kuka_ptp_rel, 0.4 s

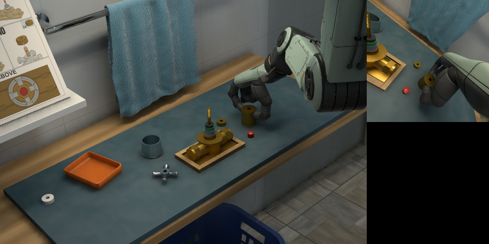R joints 58 4 79 27 -56 -48, 413 -361 43, 0 1 -100, 94 -34 0, 19, tips 22 30 129, 23 81 130, 8 54 76, -14 51 68. Torso joints 786. Camera -98 792 814, 45 -72 -53, -87 -50 -6

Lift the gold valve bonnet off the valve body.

PTP_REL {A1 0.08, A2 0.27, A3 -1.01, A4 0.27, A5 0.60, A6 -0.49}
GRIP(20.6)
SET_thumb({thumb_x -1.1, thumb_y -15.2, thumb_z 4.9})
SET_index({index_x -2.0, index_y 15.6, index_z 6.1})
